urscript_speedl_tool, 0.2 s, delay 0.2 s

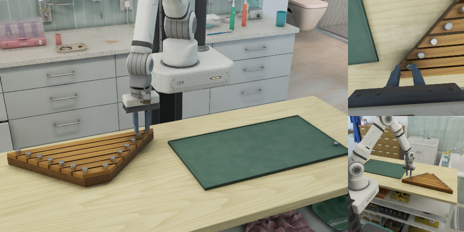R -102 668 1241, 0 100 0, -94 0 -35, 26. Base. Camera 746, 0 45 89, 100 -1 0

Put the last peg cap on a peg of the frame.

speedl(in_tool([0.079, -0.220, -0.039, 0.00, 0.00, 0.00]), a=5)
rq_move(194)
set_base([0.000, 0.000, 0.00])
